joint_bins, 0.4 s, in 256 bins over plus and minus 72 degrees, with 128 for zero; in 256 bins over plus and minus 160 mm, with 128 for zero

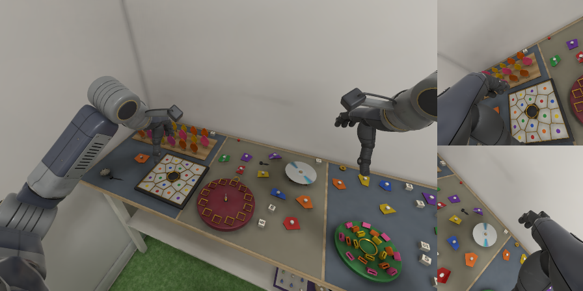R joints 52 85 -56 103 65 -98 40, 500 -248 1117, 0 0 -100, 100 0 0, 96, tips 15 -37 106, 21 129 107, 4 130 108, -13 130 105, -30 122 87. L joints 46 67 -55 101 47 -97 33, 527 222 1051, 0 0 -100, -100 0 0, 96, tips 15 12 123, 21 -106 124, 4 -106 125, -13 -107 122, -28 -104 102. Torso joints 570. Base. Camera 104 -1 1443, 74 11 -66, 14 -99 -1

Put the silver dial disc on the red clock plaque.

126 120 121 122 120 138 121 255 128 133 134 128 122 133 128 121 134 128 121 135 129 123 135 128 128 128 128 128 128 128 255 128 128 128 128 128 128 128 128 128 128 128 128 128 128 128 128 128 128 128
